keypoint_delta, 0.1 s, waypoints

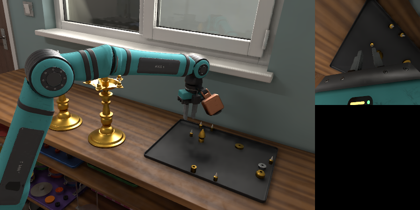R 168 517 1011, -1 100 1, 93 1 38, 28. Base. Camera 622, 2 42 91, 100 -6 0

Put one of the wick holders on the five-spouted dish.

R518542498504500496504500496 B500500500
